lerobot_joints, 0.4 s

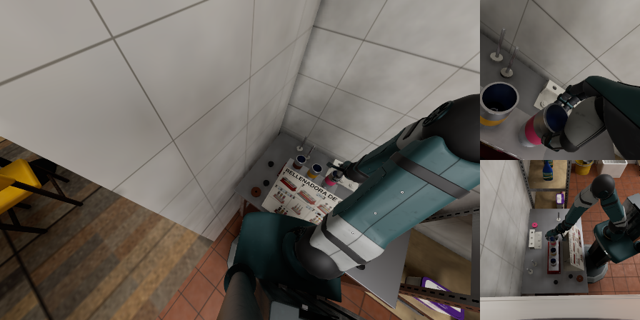R joints 29 28 136 -18 3, 441 -193 217, -3 5 -100, 85 -52 -5, 44, tips 15 17 124, 25 77 126, 6 76 125. Torso joints 755. Base. Camera 6 189 931, 49 12 -86, 24 -97 0
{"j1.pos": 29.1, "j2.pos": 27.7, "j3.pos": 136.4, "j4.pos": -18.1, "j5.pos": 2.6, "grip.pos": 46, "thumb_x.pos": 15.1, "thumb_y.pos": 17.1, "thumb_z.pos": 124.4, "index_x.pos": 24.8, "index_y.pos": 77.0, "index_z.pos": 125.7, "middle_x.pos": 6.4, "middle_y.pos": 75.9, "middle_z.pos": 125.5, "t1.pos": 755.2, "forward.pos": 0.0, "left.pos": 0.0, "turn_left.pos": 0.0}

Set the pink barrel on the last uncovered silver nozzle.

{"j1.pos": 29.1, "j2.pos": 30.0, "j3.pos": 134.1, "j4.pos": -16.2, "j5.pos": 2.3, "grip.pos": 31, "thumb_x.pos": 18.1, "thumb_y.pos": 41.1, "thumb_z.pos": 119.4, "index_x.pos": 21.8, "index_y.pos": 65.0, "index_z.pos": 123.7, "middle_x.pos": 6.3, "middle_y.pos": 63.2, "middle_z.pos": 122.0, "t1.pos": 755.3, "forward.pos": 0.1, "left.pos": 0.0, "turn_left.pos": 0.0}
